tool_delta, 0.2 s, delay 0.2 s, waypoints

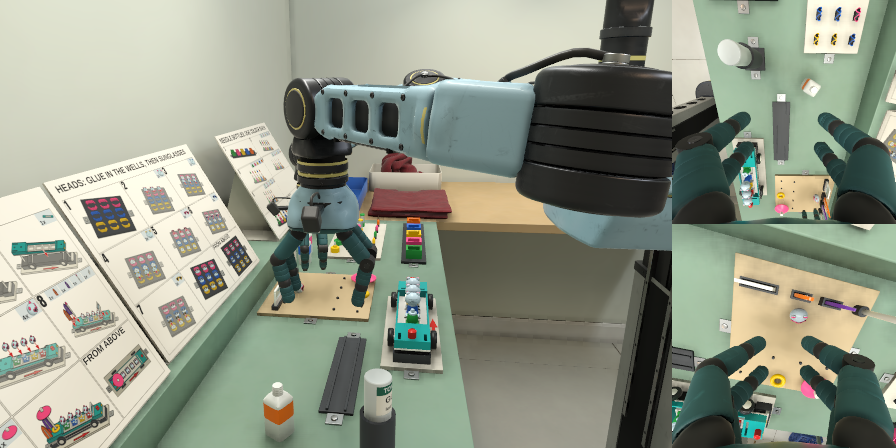R -52 358 967, 0 100 0, -9 0 100, 36, tips 18 -26 131, 19 26 131, -19 26 131, -19 -26 131. L -17 249 566, 0 100 0, -99 0 14, 69, tips 19 43 131, 19 -43 131, -19 -43 131, -19 43 131. Base. Camera 450, 0 28 96, 100 1 0

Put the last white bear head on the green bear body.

R515517534500492528499t500500500i500500500m500500500r500500500 L500500500500500500499i500500500m500500500r500500500 B500500500
